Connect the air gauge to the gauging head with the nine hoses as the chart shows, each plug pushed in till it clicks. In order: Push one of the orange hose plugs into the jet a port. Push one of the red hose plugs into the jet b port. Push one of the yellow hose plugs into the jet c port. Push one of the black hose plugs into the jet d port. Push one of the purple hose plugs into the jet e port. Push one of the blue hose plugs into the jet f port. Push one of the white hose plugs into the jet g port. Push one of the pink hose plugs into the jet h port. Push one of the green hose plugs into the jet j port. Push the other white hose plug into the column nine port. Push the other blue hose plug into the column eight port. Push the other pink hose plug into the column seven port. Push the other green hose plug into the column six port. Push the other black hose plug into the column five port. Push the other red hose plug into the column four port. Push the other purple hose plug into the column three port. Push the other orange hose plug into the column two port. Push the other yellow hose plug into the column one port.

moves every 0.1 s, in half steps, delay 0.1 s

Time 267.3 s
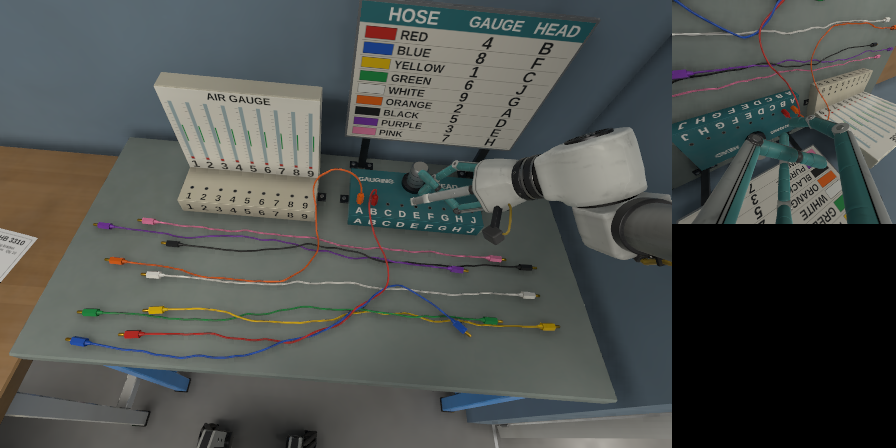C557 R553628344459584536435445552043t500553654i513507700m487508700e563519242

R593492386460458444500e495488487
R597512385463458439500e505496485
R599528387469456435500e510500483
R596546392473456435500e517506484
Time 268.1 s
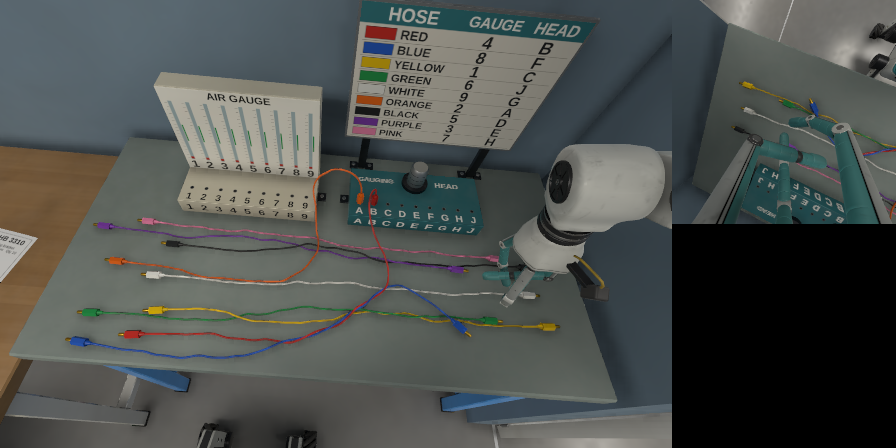C557 R591639303524597497404524518043t500553654i513507700m487508700e564514233

R576594447493468452500e534552525
R564586465496478466500e547566518
R552572478499486478500e553570506
R536550488e541556501
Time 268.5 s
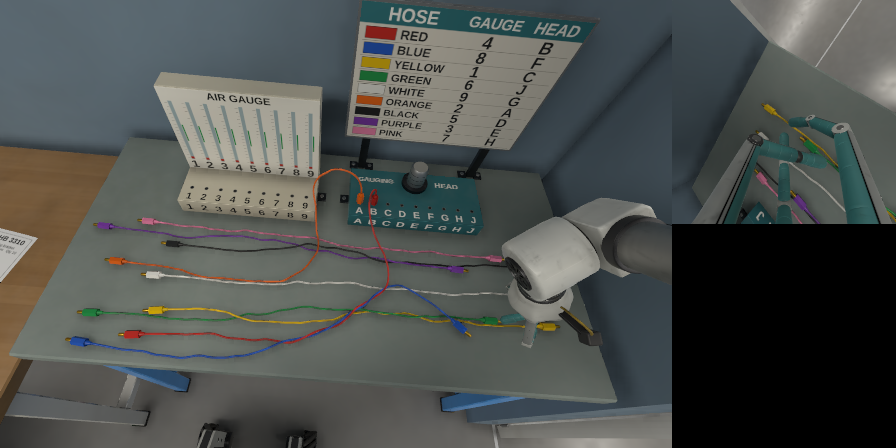C557 R606655295548587500413548500043t500553654i513507700m487508700e569521236

R521530493e525536502
R507514496e511520504
Re507512503
hold
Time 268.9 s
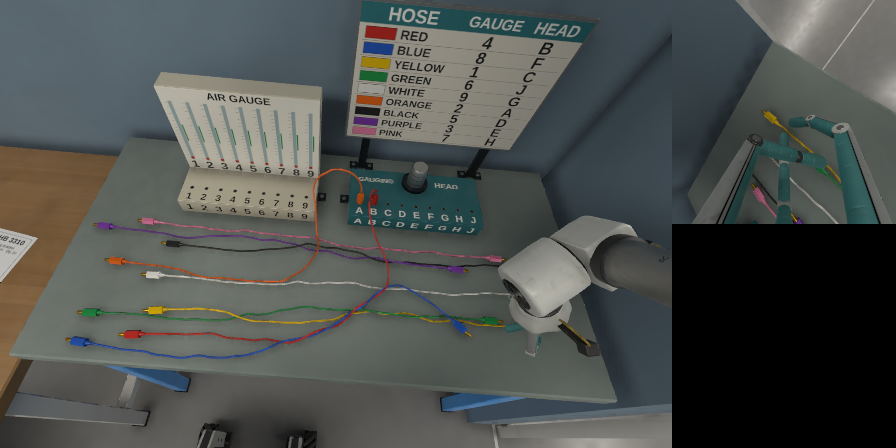C557 R610660294551586501414551498043t500553654i513507700m487508700e574528236

hold
R504502501
R512506506
R525514511500498502500
R534522515501498504500
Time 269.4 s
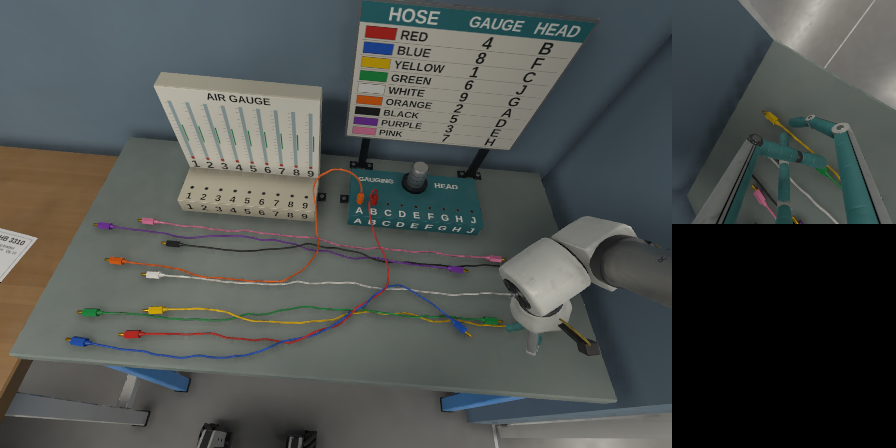C557 R611661295551586501414551498043t500553654i513507700m487508700e574529236

R539526518501500506500
R537528516
R527528512501500504500
R516526507
